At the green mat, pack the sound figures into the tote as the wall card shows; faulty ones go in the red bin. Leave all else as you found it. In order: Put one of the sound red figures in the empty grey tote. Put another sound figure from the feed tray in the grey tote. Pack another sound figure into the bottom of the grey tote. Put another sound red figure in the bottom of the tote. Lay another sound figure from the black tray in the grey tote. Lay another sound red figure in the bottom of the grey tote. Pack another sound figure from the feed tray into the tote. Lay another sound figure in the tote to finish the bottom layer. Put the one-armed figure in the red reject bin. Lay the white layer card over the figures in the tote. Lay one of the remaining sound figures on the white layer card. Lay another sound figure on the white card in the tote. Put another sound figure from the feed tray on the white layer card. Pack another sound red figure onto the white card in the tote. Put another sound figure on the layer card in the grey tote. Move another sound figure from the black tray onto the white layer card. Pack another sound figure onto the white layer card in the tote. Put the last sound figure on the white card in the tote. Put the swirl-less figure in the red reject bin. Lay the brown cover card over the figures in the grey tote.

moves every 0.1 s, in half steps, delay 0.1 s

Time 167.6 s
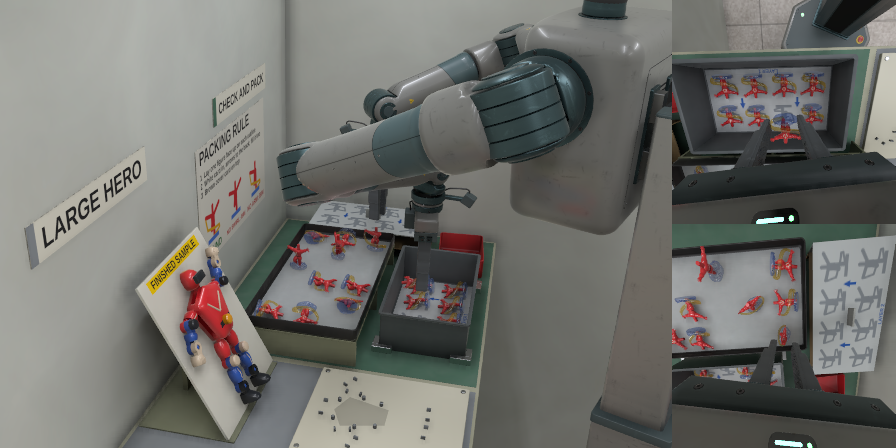C524 R528684681500600500544500590027e606585697 L550697622500600500488500401048e491613563

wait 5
R499498496
hold
hold
L501512496
R501500496 L501528496
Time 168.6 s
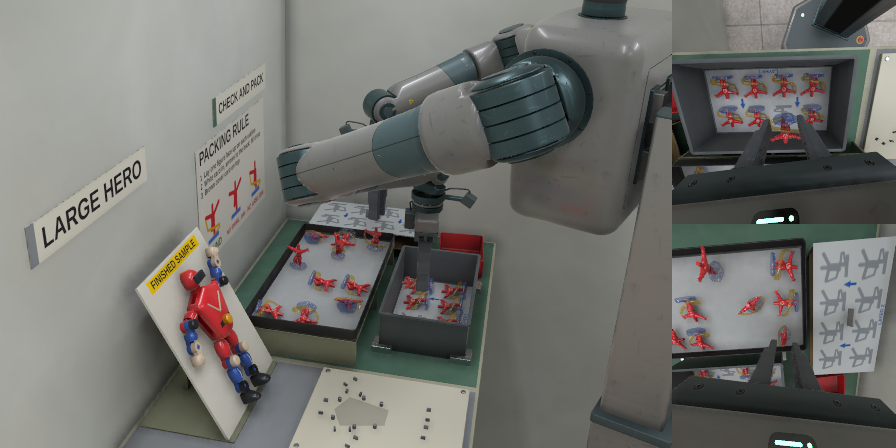C524 R528684681500600500544500590027e606585697 L550697622500600500488500401048e491613563

R501510496 L501556496
R501524496 L501576498e523534495
R501542496 L501586498
R501556496 L501584498
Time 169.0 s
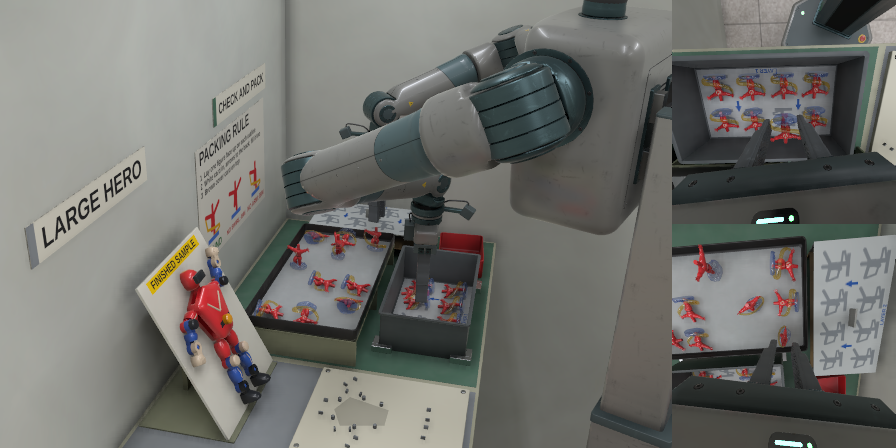C524 R528686681500600500544500590027e606586697 L550705622500600500488500401048e493616563

R501558496 L501572498
R501552498 L501558498
R501540498 L501542496
R501526498 L501528498
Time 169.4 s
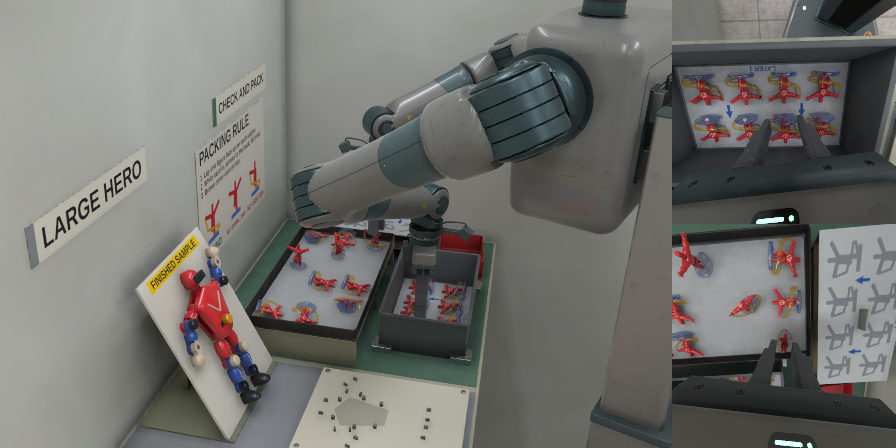C524 R528695681500600500544500590027e604590695 L550717622500600500488500401048e497622561

R501514496
hold
hold
R501498498 L499500496
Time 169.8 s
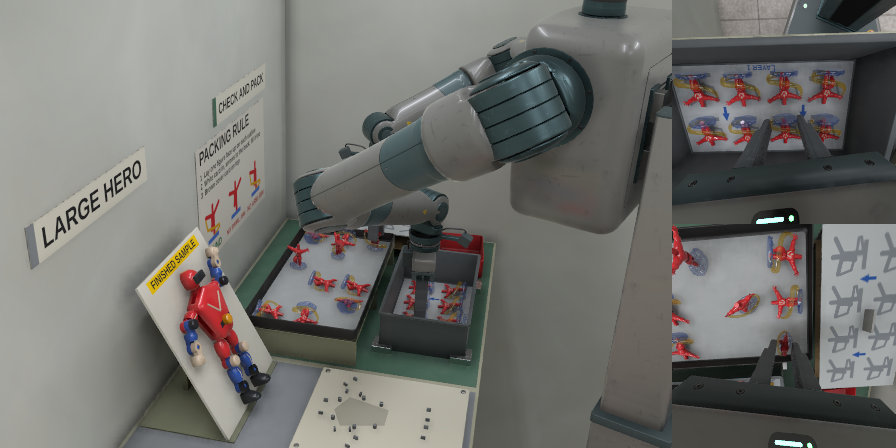C524 R528698681500600500544500590027e604592695 L550719622500600500488500401048e498624561

R501498498500500500483 L499500496500500500510
L499500496500500500506
hold
L501498498
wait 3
Re508528494
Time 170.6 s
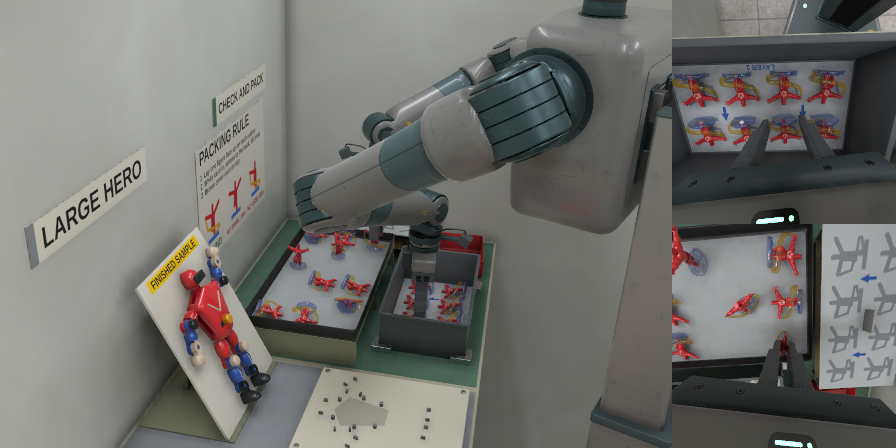C524 R528698681500600500544500590014e604592695 L550719622500600500488500401054e498624561

Re516544491
Re522562486
Re523566482
Re522568480
